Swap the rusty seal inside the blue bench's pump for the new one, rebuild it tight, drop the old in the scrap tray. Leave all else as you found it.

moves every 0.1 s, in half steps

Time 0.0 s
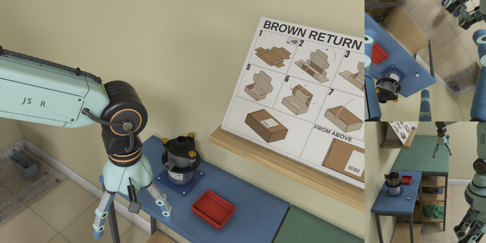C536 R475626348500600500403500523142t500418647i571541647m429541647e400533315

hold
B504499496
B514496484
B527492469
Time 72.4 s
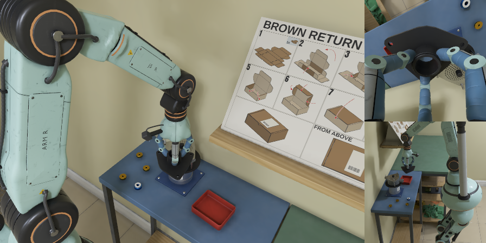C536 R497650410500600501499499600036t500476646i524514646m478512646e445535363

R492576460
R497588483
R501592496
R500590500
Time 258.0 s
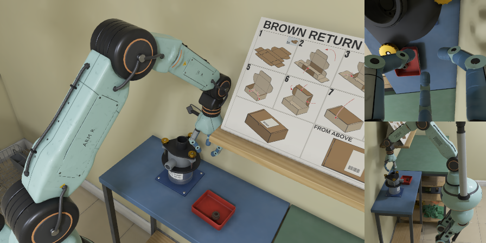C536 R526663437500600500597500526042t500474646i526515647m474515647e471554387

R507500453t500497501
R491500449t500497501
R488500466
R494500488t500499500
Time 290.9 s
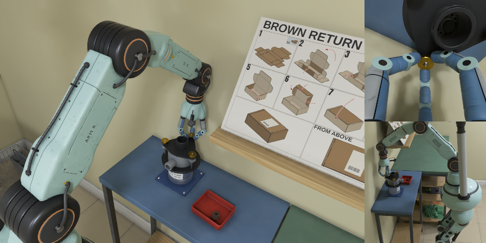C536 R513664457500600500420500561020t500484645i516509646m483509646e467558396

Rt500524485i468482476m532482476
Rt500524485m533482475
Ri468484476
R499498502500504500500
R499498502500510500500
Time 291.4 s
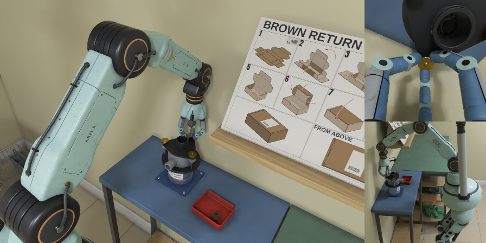C536 R513664456500600500422500562019t500485645i516507645m483509646e467558396

R499498502500518500500
R499498502500524500500
R499498502500526500500i466486476
R499498502500528500500
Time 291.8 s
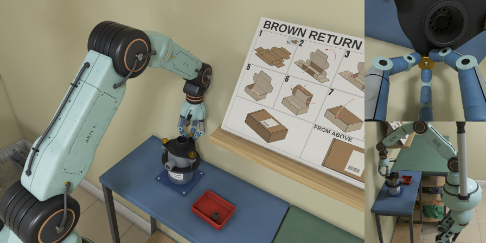C536 R513664457500600500434500575019t500485645i517505645m485511645e467558396

R499498502500528500500i465489476m530479476
R497498500500528500500
R497498500500528500500t500523486i463491475
R499498502500528500500
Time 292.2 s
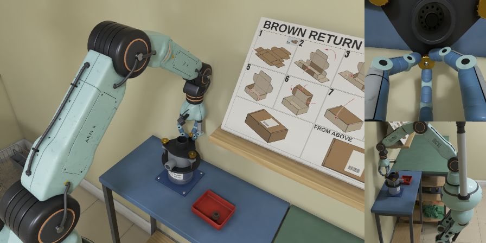C536 R513664457500600500451500587019t500485645i518504645m486511645e467558396

R499498502500528500500i463492475m528477476
R499498502500528500500
R499498502500528500500i463493476
R500498500500526500500
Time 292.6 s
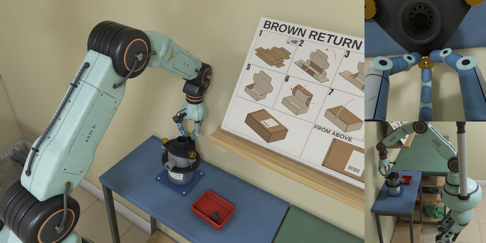C536 R512664457500600500469500595019t500484645i516507646m486511645e467558396

R500498500500516500500
hold
Ri463491475m528476476
hold
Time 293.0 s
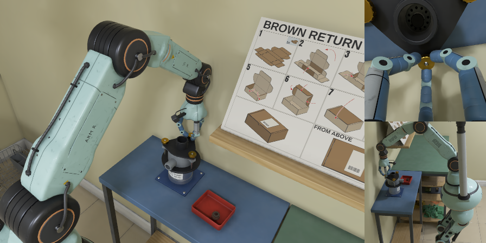C536 R512664457500600500473500596019t500485645i516508646m485511645e467558396

R500498500500504500500
R500498500500512500500
R500498500500522500500
R502498501501526498500
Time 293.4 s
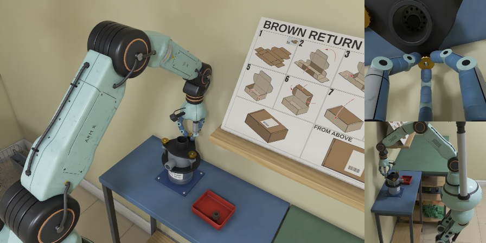C536 R512664457499600500484500599019t500485645i516508646m485511645e467557396

R502498501501524498500t501523486i463491475m528475475
R502498501500516500500
hold
hold
Rt501518491i471489482m523483484
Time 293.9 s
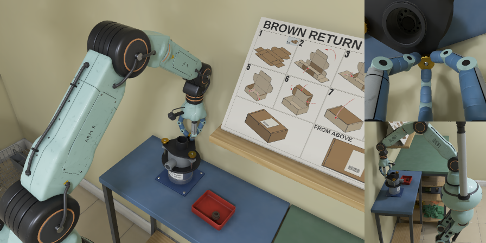C536 R512664457500600500492500600019t500484645i516508646m485510645e467557396

R502496501t500506498i489497496m508493496
Rt500499500i501500500m499500500
Rt500497500i502502500m497501500
R500498500t500496499i503503499m495502499
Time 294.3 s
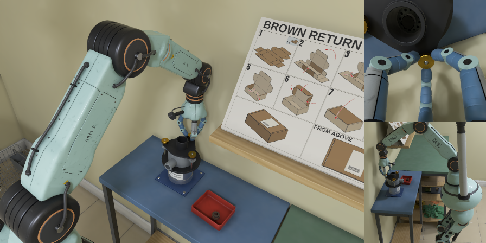C536 R513663457500600500493500600024t500481646i519509647m484512646e467557396

Rt500483500i513510499m484508500
Rt500483501i514510500m486507501
Ri510507501m489505501
Rt500496500
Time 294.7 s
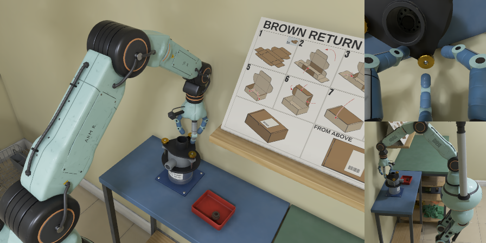C536 R513663457500600500493500600056t500464647i532518647m469518646e467557396

Rt500499500
Rm499500500
hold
R500496500
R500486500
R498472499
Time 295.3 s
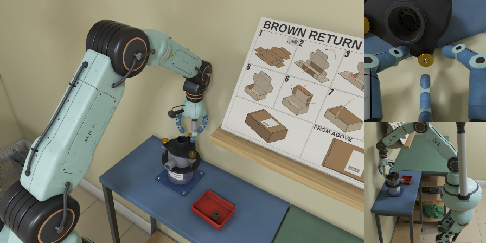C536 R512661457500600500493500600057t500464646i532518647m469518646e466557395

R494452491
R489440477
R475454449
R461472422
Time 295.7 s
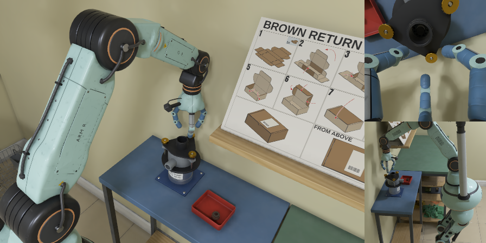C536 R508651449500600501493499600057t500464646i532518647m469518646e461550388

R449482403
R441486390
R441488387
R443486389
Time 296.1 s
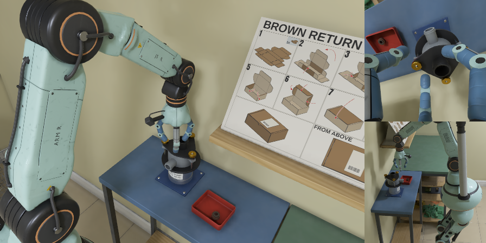C536 R496647425500600501493499600057t500464646i532518647m469518646e449538371

R447488399
R455490413
R467494436
R480496463
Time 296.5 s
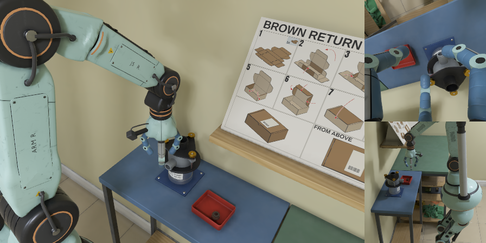C536 R487645408500600501493499600057t500464646i532518647m469518646e437533357

R492498484
hold
hold
hold
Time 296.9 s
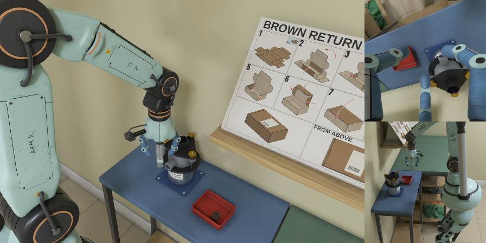C536 R487645407500600501493499600057t500464646i532518647m469518646e436533355

hold
hold
hold
hold
